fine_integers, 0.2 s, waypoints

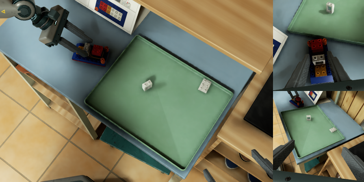R 529 -355 244, 41 64 -65, 84 -54 0, 128. L 631 251 69, 25 -61 -76, -93 -38 0, 46. Camera 293 -239 1140, 27 22 -94, 59 -81 -2
52865,-35500,24393,-22231,-12144,-10270,12800,63110,25086,6889,21802,-14589,8100,4578

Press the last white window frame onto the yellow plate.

52849,-35596,24363,-22251,-12211,-10333,12800,62889,23686,10889,21780,-14644,8090,4578
